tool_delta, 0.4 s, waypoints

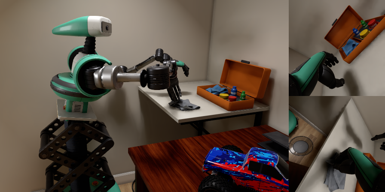R 182 452 1338, 33 90 -28, -9 33 94, 0, tips 16 47 124, 21 60 125, 4 48 126, -12 47 122, -27 49 109. L 250 363 1554, 28 92 26, -92 33 -18, 56, tips 15 -11 125, 21 -82 126, 4 -82 125, -13 -82 122, -27 -85 109. Base. Camera 498, 0 31 95, 100 -1 0

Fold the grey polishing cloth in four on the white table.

R500492503509498493501t500508497i500496499m500496498r500500500l500500500 L495497502500500499501t500501500i500500500m500500500r500500500l500501500 B500500500
